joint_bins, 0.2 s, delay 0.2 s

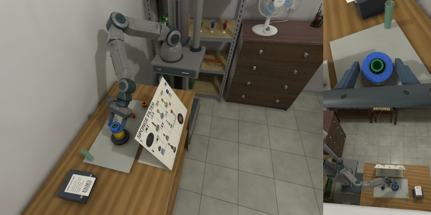R joints 43 59 54 98 65 -39 89, 739 -98 112, 66 -17 -73, -23 -97 1, 69. Torso joints 553. Base. Camera 1116 360 824, -60 -28 -75, -33 94 -9

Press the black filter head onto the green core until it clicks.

138 114 135 150 126 126 139 160 128 128 128 128
